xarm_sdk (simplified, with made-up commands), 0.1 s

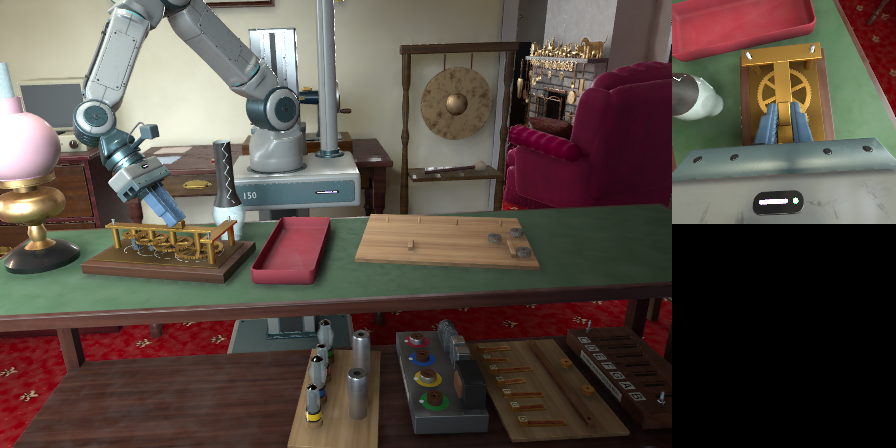R 497 -170 96, 16 59 -79, 96 -27 -1, 16. Base. Camera 1424 98 398, -94 4 -33, 5 100 -3
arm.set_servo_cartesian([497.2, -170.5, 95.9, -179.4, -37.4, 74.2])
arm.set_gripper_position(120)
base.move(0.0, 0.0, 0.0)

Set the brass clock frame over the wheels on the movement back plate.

arm.set_servo_cartesian([496.9, -170.7, 94.0, -179.4, -37.4, 74.2])
arm.set_gripper_position(236)
